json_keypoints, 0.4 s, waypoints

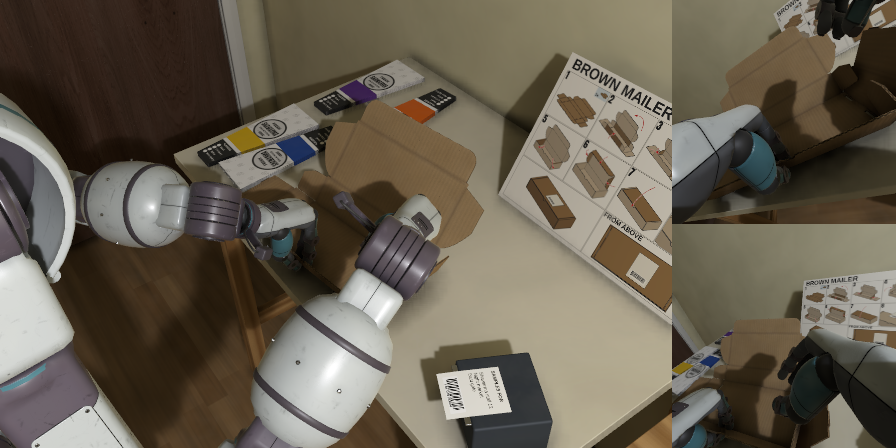R 561 -145 958, -1 65 -76, 100 5 3, 31, tips 21 31 153, 30 81 155, 6 83 154. L 507 19 822, 14 0 -99, -97 -18 -14, 0, tips 16 -43 151, 29 -60 153, 5 -64 153. Base. Camera 26 -799 1762, 42 61 -67, 79 -61 -7
{"right": {"points": [561.5, -222.5, 1050.1, 535.2, -146.3, 957.6, 585.9, -143.6, 959.3], "thumb": [20.8, 31.3, 152.8], "index": [30.5, 81.5, 154.6], "middle": [5.8, 83.4, 154.5]}, "left": {"points": [489.6, 18.3, 940.3, 497.2, 17.0, 820.2, 516.7, 20.7, 823.0], "thumb": [15.8, -43.1, 151.4], "index": [28.9, -59.6, 153.3], "middle": [5.4, -63.9, 152.8]}, "base": [0.0, 0.0, 0.000]}

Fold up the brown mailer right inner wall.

{"right": {"points": [518.8, -172.1, 1054.5, 500.9, -111.8, 949.2, 551.1, -109.2, 954.3], "thumb": [21.8, 32.1, 153.3], "index": [29.4, 83.1, 154.7], "middle": [5.7, 84.0, 154.9]}, "left": {"points": [490.9, 19.5, 926.8, 497.6, 19.5, 806.5, 517.1, 22.9, 809.3], "thumb": [23.6, -63.6, 144.7], "index": [29.0, -46.7, 147.0], "middle": [6.2, -58.1, 149.9]}, "base": [-0.2, -0.2, 0.000]}
